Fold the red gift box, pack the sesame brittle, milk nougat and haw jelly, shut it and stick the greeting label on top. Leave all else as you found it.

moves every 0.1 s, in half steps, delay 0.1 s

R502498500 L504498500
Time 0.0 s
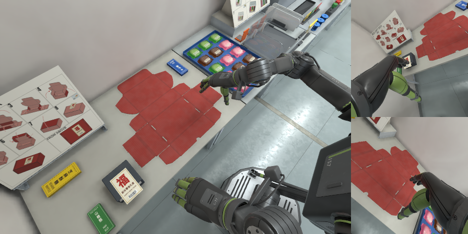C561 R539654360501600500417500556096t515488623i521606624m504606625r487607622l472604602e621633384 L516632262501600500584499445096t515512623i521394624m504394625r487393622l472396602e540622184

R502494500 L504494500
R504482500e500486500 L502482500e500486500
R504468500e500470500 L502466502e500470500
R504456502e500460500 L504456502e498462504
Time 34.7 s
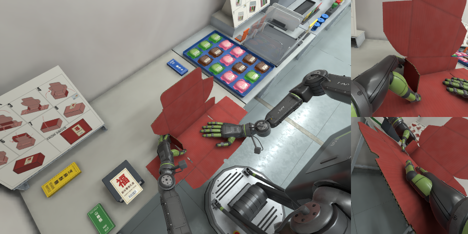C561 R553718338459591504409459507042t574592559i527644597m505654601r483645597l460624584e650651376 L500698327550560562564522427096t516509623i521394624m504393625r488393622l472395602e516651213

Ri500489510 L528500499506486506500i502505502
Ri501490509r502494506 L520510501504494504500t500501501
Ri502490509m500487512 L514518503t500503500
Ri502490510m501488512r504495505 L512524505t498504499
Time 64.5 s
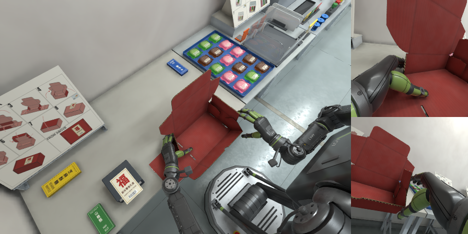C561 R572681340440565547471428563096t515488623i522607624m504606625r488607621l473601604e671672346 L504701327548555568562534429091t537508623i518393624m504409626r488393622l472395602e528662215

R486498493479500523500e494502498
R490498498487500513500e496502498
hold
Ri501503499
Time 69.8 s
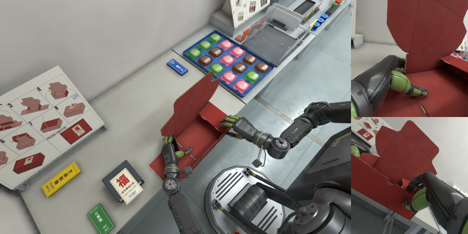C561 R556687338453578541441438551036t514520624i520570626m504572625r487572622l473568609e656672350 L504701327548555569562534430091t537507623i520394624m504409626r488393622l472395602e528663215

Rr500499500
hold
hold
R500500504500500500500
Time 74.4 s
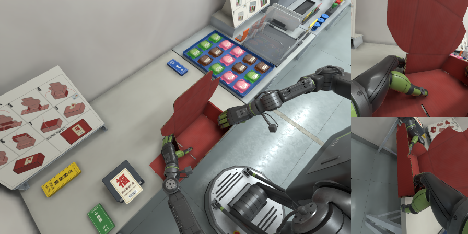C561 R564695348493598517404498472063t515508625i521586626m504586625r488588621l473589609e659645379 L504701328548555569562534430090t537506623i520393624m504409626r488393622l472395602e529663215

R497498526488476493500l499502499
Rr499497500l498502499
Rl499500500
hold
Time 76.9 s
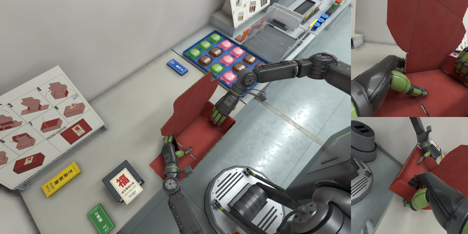C561 R558695357499600499430499428047t515525625i521588626m504586625r488587621l473588609e645635385 L504701328548555569562534430090t538506623i520393624m504409626r488393622l472395602e529663215

Rt500504500
Rt500504500
Rt500504500i500502500
hold
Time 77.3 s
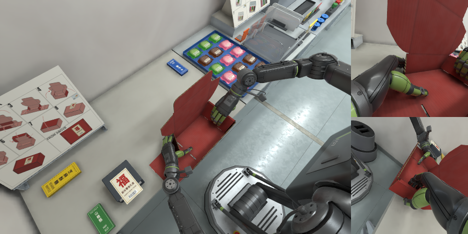C561 R558695357499600499430499428044t515529625i521590626m504586625r488587621l473588609e645635385 L504701328548555569562534430090t538506623i520393624m504409626r488393622l472395602e529663215

Rt500503500i500502500
Rt500504500i500502500
hold
Rt500504500i500502500
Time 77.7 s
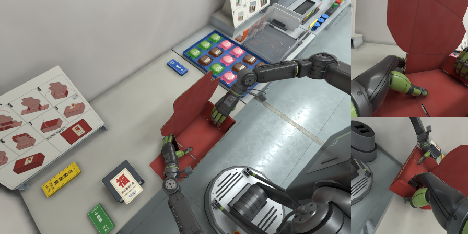C561 R558695357499600499430499428041t515533625i521592626m504586625r488587621l473588609e645635385 L504701328548555569562534430090t538506623i520393624m504409626r488393622l472395602e529663215

Rt500504500
Rt500504498i500499500m500498500r500499500l500499500
Rt502520491i499489500m500493499r500497500l500498501
Rt504534481i499480500m500488498r500495500l500498501
Rt505538477i499478499m500487497r500493500l500498501
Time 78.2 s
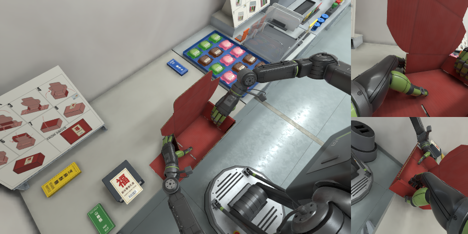C561 R558695357500600499430499428035t516538624i521590626m504585625r488586621l473587609e645635385 L504701328548555569562534430090t538506623i520393624m504409626r488393622l472395602e529663215

Rt504533481m500489498r500495500l500499500
Rt504533481i500485497m500487497r500494500
R490494494r500494500
Ri500485497
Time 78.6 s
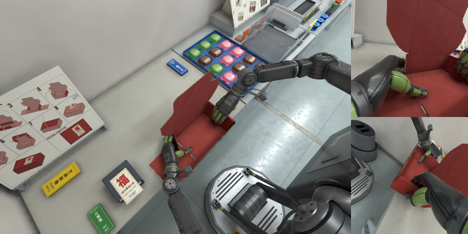C561 R559696358500600500430500428019t516545621i520579626m504579624r488579621l473585610e646635385 L504701328548555568562534429091t537507623i520393624m504409626r488393622l472395602e528663215

Rt504533480i500487498r500502500l500499500
Rm500491498r500504500
Ri500490498
Rt504531481r500499500
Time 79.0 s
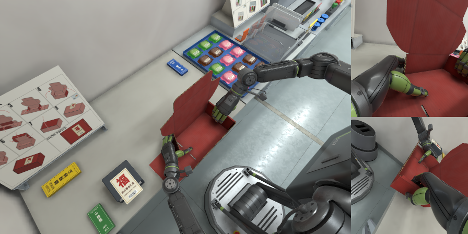C561 R559696358500600500430500428012t516547621i521574625m504574624r488578621l473584610e646635385 L504701328548555568562534429091t537507623i520393624m504409626r488393622l472395602e528663215

Rr500494499
Rr500495500
Rt503530481r500503500
hold
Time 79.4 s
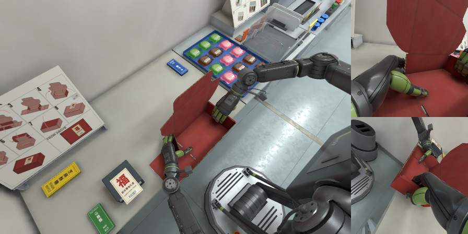C561 R559696358500600500430500428011t516548621i521574625m504574624r488575621l473584610e646635385 L504701328548555568562534429091t537507623i520393624m504409626r488393622l472395602e528663215

hold
Rt503530482r500497500
Rr500494500
Rr500495500
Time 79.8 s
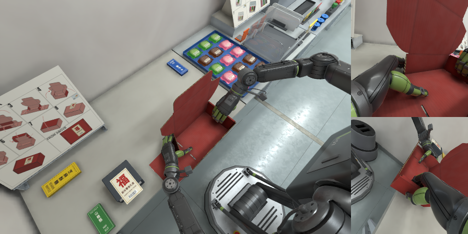C561 R559696358500600500430500428011t516548621i521574625m504573624r488579621l473584610e646635385 L504701328548555568562534429091t537507623i520393624m504409626r488393622l472395602e528663215

Rr500503500
hold
hold
Rt503529482r500499500 L506504496t482500501i501500500
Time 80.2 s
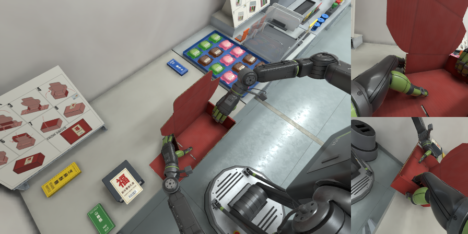C561 R559696358500600500430500428010t516548622i521573625m504573624r488578621l473584610e646635385 L504701328548555568562534429091t537507623i520393624m504409626r488393622l472395602e528663215

Rr500496500 L504484490t493500501
Rt502532482i500487497m501489497r500494500 L495468478t502502499i501500500m500499500
Rt502529484m501488497r500494499 L484456463t504505498m500496500
Rt502527486i499485496m500486497r500495499 L467452444t502506498m500493500
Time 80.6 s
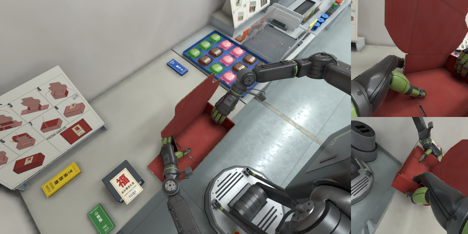C561 R558696357500600499431500428005t516553620i521573625m504573624r488575621l473584610e646635385 L502698325546557569562536430091t532507624i519393623m504409626r488393622l472395602e528660211

R504498500m500485496r500494499 L453454430t492505500i502500500m500486500
R517498515t502526485i499484496m500484495 L454456422t485503501e494462454
R533498530t502526484i500482495 L460460424t485501501e496460456
R540500536502498500500 L478472453t489499500e497476474
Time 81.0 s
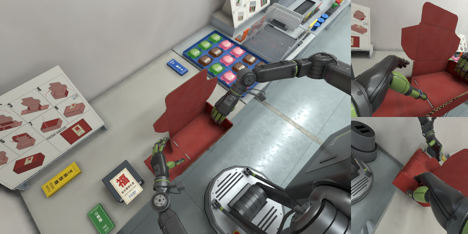C561 R558695358500600499431499428003t516556621i520574625m504573625r487572621l473584610e647635385 L493688311545557569560538430096t528513623i521396625m504396626r488393622l472395602e527653201

R538500536 Lt494499500e498492494
R538502536500498500500 L502498500t496500500i500498499
R538500536
R538500534500498500500t500525485i500481495m501485494r500497500
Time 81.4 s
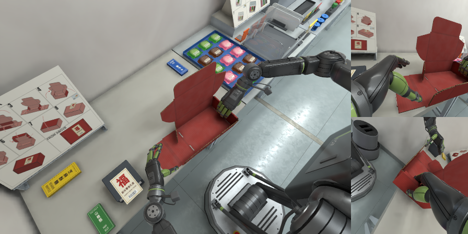C561 R567696366500600500432499427003t517556621i520575625m504572625r487571621l473584610e654634386 L490685305545557569560538430096t517512623i521397625m504394626r488393622l472395602e526649198

R538500534500498500500
R538500534r500499500
R537500532500498500500r500502500
R523500521
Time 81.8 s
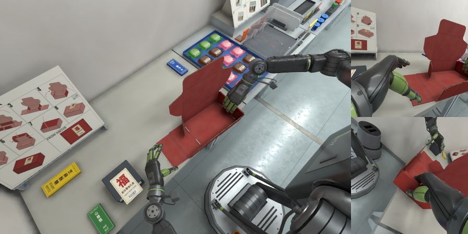C561 R575696373500600499432499426003t517556621i520575625m504572625r487570621l473584610e661633386 L490685305545557569560538430096t516512623i521399626m504394626r488393622l472395602e526650198

Rt499524485r501499500
Rr501495499
R502500500
Rr500499500
hold
